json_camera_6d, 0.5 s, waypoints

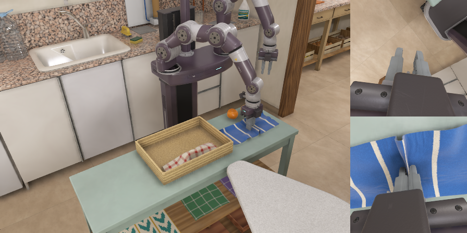R 364 49 1413, 5 83 55, -85 33 -42, 5. L 494 -246 1581, 4 83 55, -95 -14 28, 22. Base. Camera 844, -5 -84 -55
{"right": {"position": [0.364, 0.049, 1.413], "rotation": [0.527, 0.446, -0.723, -0.848, 0.325, -0.418], "gripper": 0.005}, "left": {"position": [0.494, -0.246, 1.581], "rotation": [-0.311, 0.538, -0.784, -0.949, -0.140, 0.281], "gripper": 0.022}, "base": [0.000, 0.000, 0.000]}

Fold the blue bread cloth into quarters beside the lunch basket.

{"right": {"position": [0.363, 0.049, 1.414], "rotation": [0.528, 0.447, -0.722, -0.848, 0.324, -0.419], "gripper": 0.005}, "left": {"position": [0.493, -0.246, 1.580], "rotation": [-0.311, 0.538, -0.784, -0.949, -0.140, 0.281], "gripper": 0.022}, "base": [0.000, 0.000, 0.000]}
